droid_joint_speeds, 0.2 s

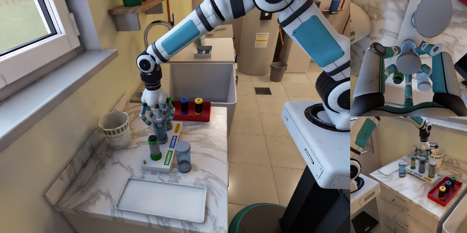R joints 10 36 88 0 56 -152, 651 -99 158, 0 0 -100, -80 61 0, 66, tips 0 -41 147, 39 -13 146, 24 33 147, -24 33 147, -39 -13 146. Torso joints 846. Base. Camera 479 557 650, 12 -80 -59, -99 -9 -8

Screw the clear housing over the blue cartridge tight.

[0.00, -0.01, 0.01, 0.00, 0.00, 0.08, 0.64, 0.000, 0.026, 0.003, -0.023, 0.005, 0.002, -0.017, -0.018, 0.002, 0.016, -0.020, 0.000, 0.024, 0.004, 0.002, 0.000, 0.000, 0.000, 0.00]
